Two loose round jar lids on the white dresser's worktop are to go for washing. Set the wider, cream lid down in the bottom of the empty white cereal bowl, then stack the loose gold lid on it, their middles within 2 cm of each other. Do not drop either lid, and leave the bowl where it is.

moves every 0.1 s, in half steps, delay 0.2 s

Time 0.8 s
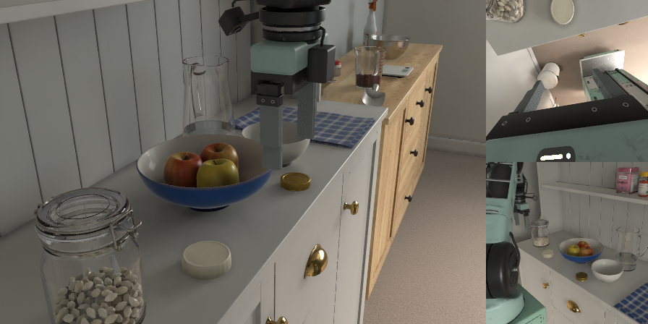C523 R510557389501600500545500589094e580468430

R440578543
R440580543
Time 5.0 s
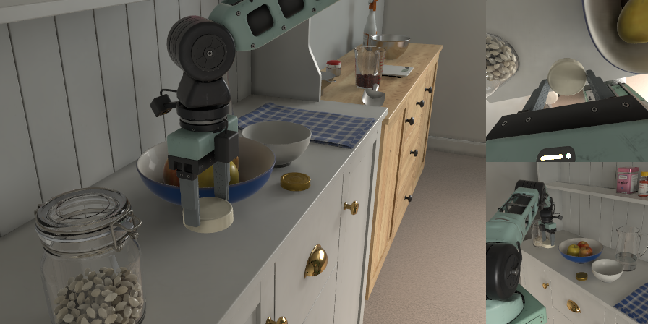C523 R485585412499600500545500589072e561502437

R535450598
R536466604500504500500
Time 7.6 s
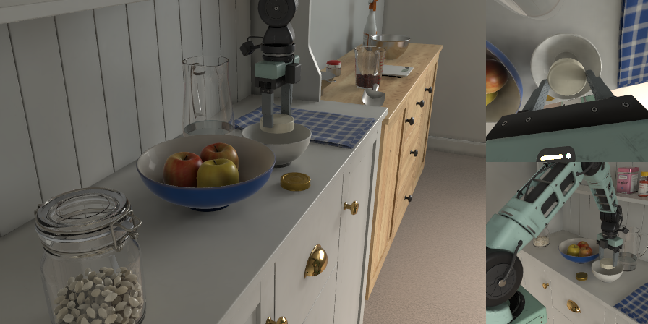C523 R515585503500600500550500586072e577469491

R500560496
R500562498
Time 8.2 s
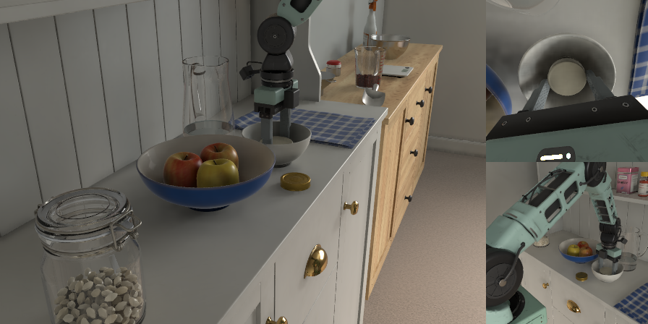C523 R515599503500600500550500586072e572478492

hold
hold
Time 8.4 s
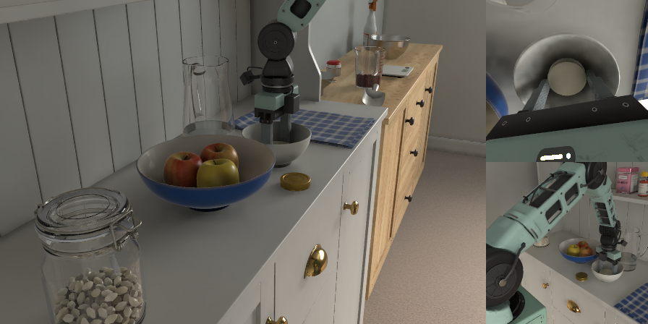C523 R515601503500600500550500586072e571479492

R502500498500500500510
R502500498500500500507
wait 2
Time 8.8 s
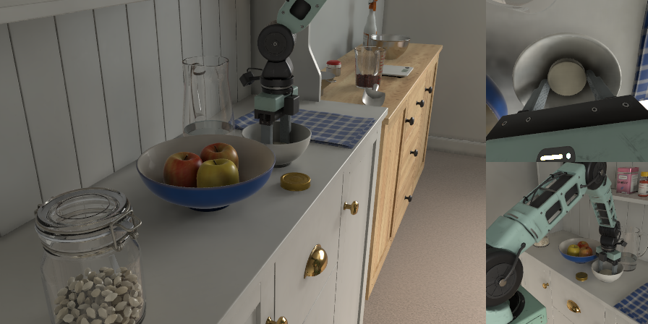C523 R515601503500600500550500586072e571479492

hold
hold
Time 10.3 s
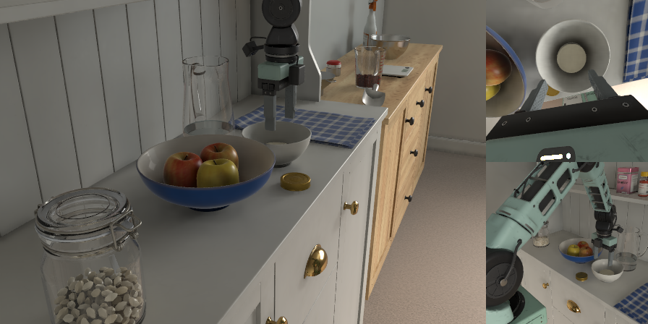C523 R517582496500600500550500586076e579465486

R525542417
R519564445
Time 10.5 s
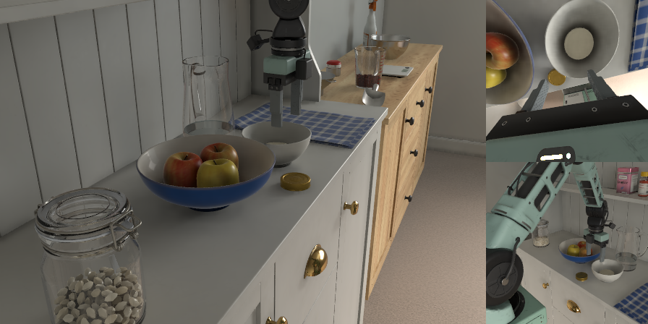C523 R519579487500600500550500586076e580461481

R512570467
R505562484
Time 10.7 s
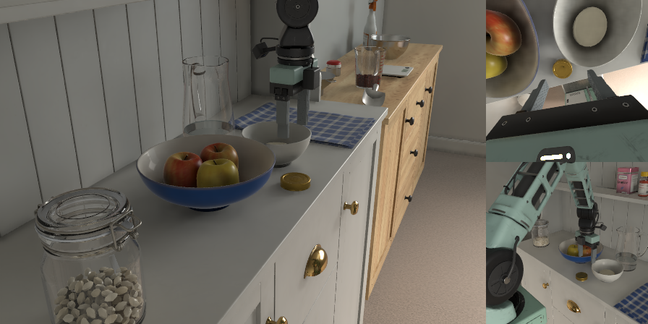C523 R522583478500600500550500586076e579461476

R502546492
R502530496
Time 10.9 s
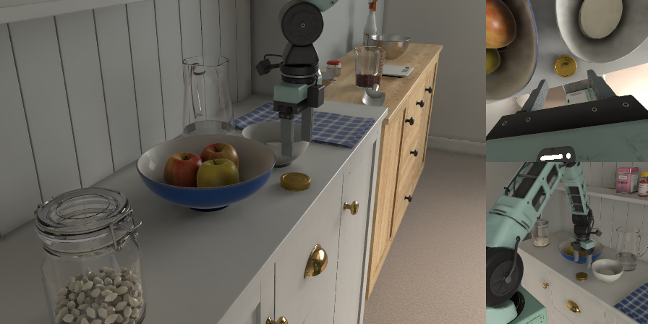C523 R523591474500600500550500586076e576465474

R502516498
hold
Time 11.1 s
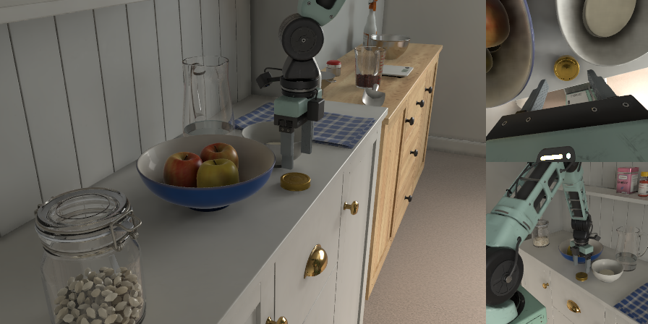C523 R523596474500600500550500586076e573468474

hold
R502498498
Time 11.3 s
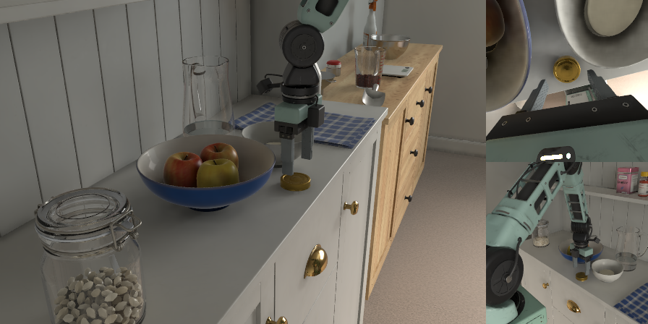C523 R523598473500600500550500586076e572469474

hold
hold
R502516500
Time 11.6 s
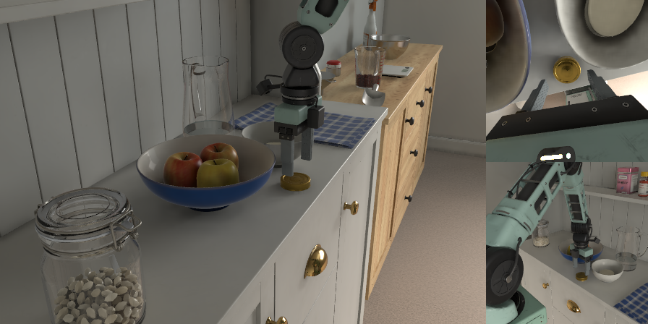C523 R523598473500600500550500586076e572470474

R502534500
R502542498
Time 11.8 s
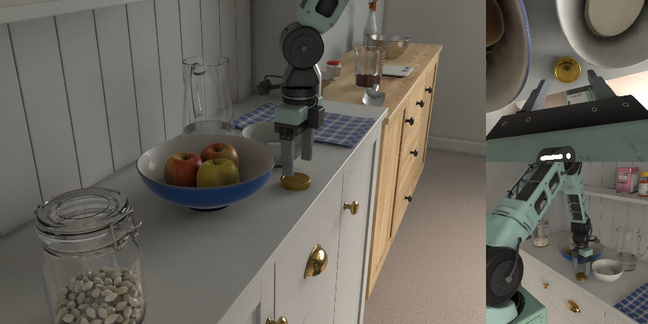C523 R523598473500600500550500586076e572470473

R502534498
R502518498
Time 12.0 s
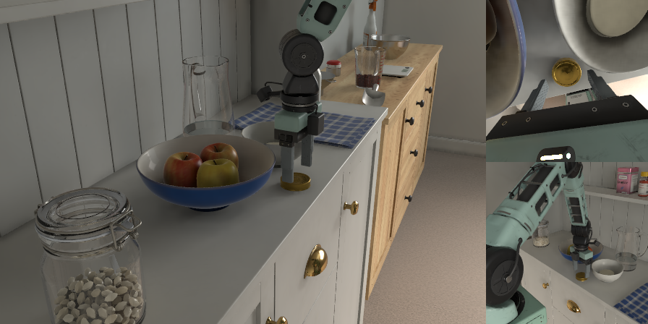C523 R523603473500600500550500586076e571472474

R502506500
hold
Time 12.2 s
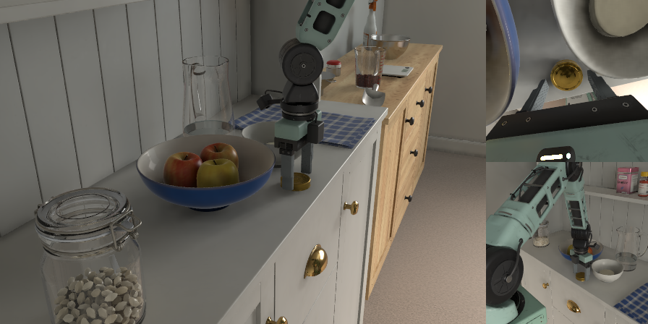C523 R523606473500600500550500586076e569475473

R502498498500500500481
hold
hold
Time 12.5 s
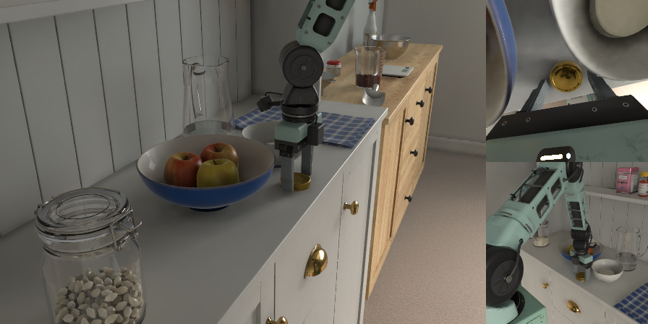C523 R523607473500600500550500586076e569475474

hold
hold
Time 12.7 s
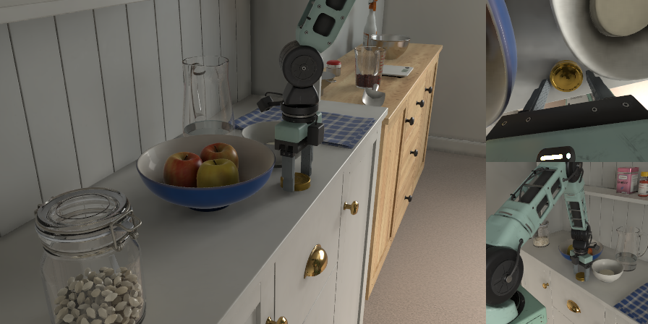C523 R523606473500600500550500586060e569475473

hold
R500480500500500500496
R500458500
R502430500e532454508
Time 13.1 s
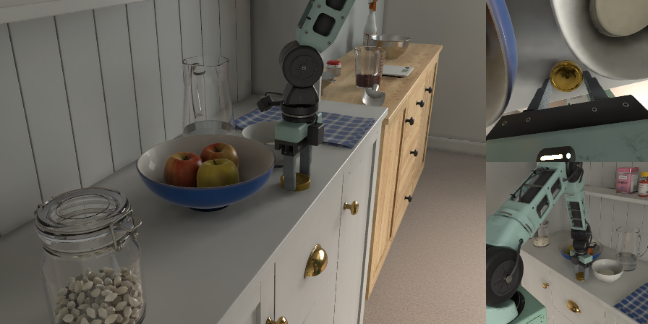C523 R523606473500600500550500586060e569475473

R502414502
R499400516
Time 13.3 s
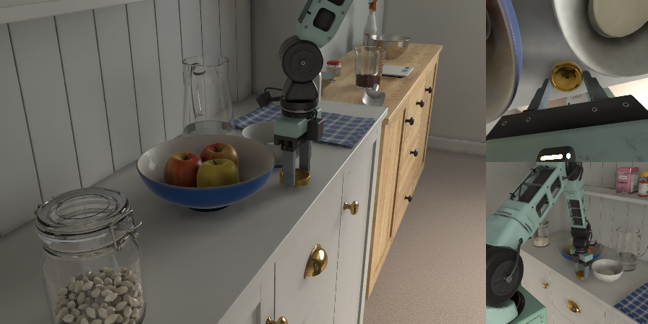C523 R523603473500600500550500586060e570473474

R492402534
R484426565
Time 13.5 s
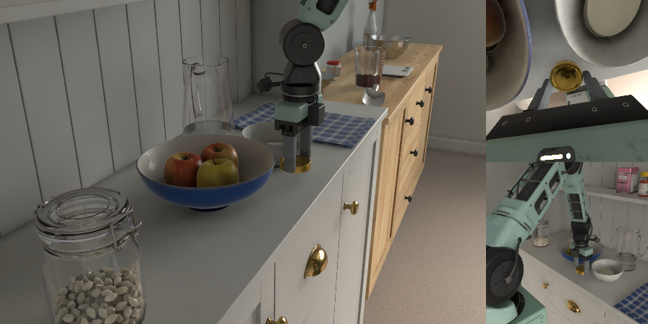C523 R523595474500600500550500586060e574467475

R479456589
R476490603
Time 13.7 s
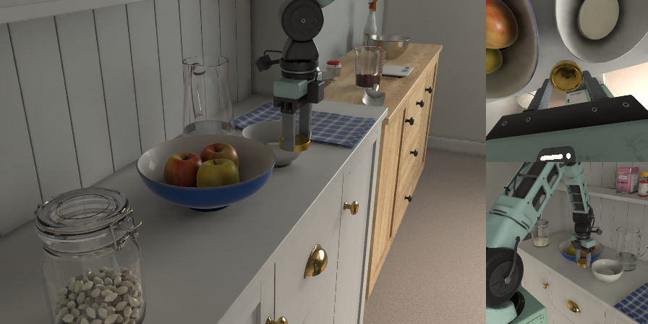C523 R522585477500600500550500586060e579462476

R475512599
R480528577
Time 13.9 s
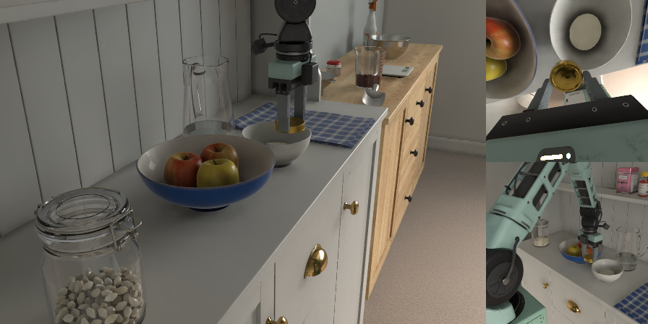C523 R520580485500600500550500586060e581461481

R489530549
R497524522
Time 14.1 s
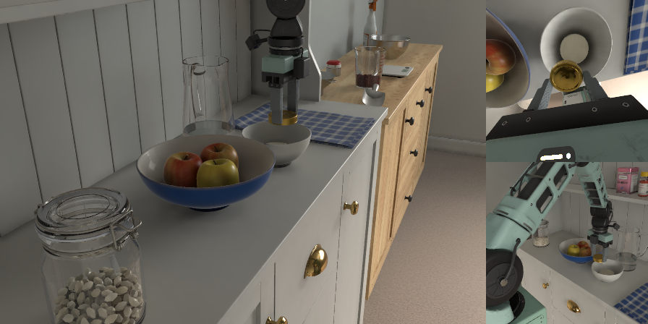C523 R518581496500600500550500586060e580464486

R500516508
R500508500
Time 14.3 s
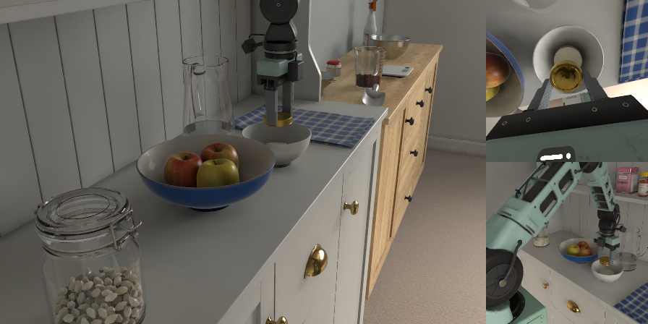C523 R516584501501600500550500586060e578468490

hold
hold
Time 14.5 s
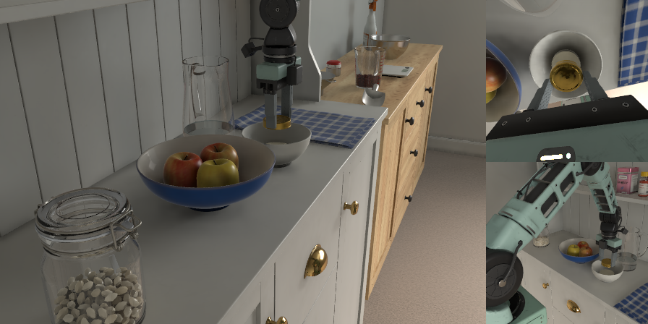C523 R516586503500600500550500586060e577469491

hold
hold
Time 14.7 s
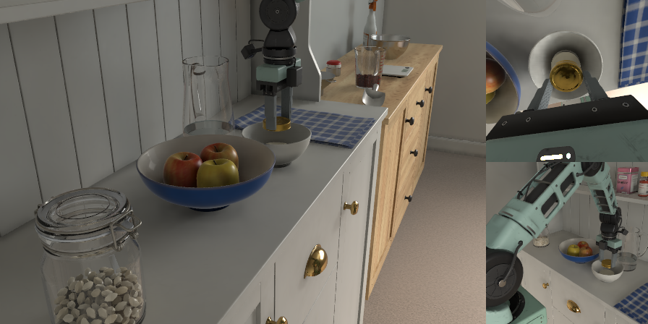C523 R516586503500600500550500586060e577469491

hold
hold
R500498496
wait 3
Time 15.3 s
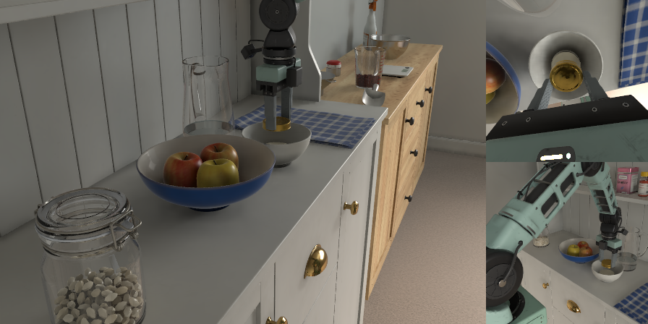C523 R516586503500600500550500586060e577469491

R502512498
R502526498
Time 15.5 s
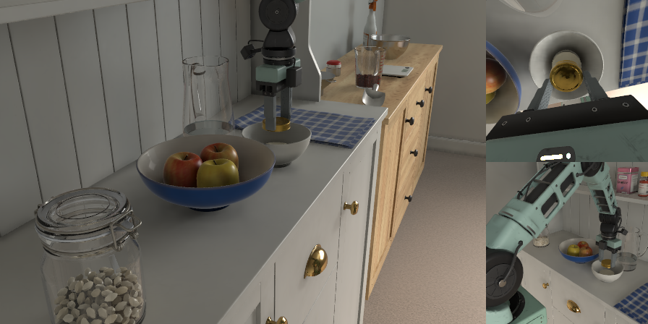C523 R516587503500600500550500586060e577469490

R502540498
R500544498
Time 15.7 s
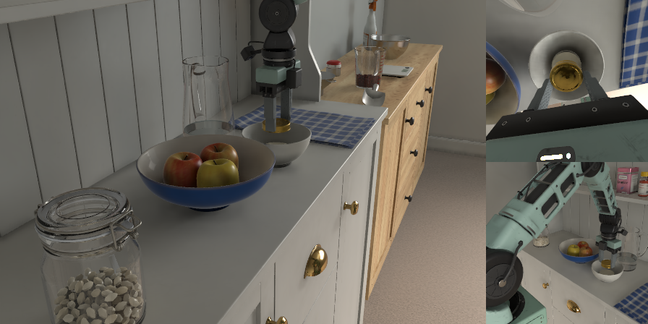C523 R516588503500600500550500586060e576470491

R502540498
R500528498
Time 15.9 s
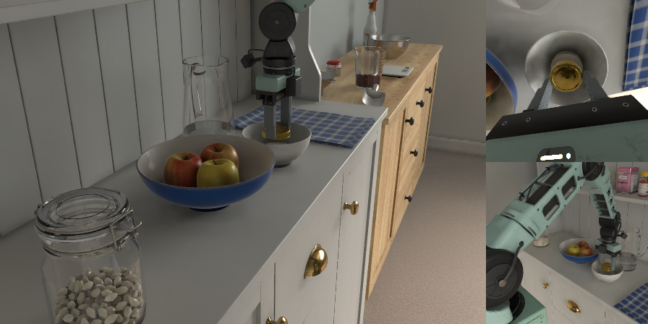C523 R516593502500600500550500586060e575472491

R502514498
R500508498
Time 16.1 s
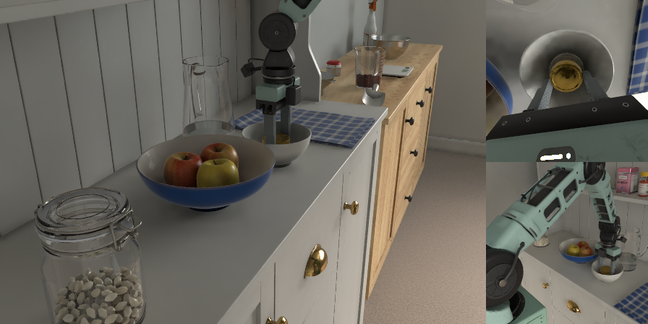C523 R516597502500600500550500586060e573475491

R502504500
hold
